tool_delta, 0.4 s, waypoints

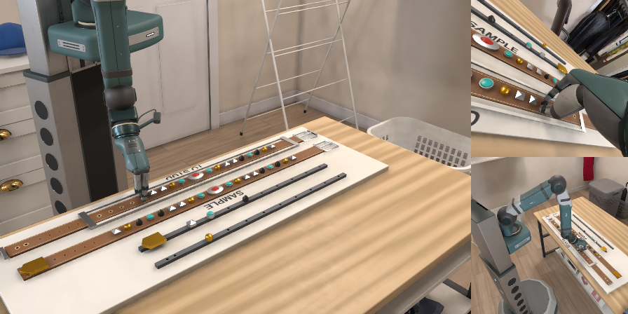R -222 625 988, 1 100 -2, 33 -2 -94, 3, tips 15 34 125, 16 59 126, 6 44 69. Base. Camera 1382, 0 47 88, 100 0 0

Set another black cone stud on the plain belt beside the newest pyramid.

R500500501500500500499t500499500i500501500m500500501
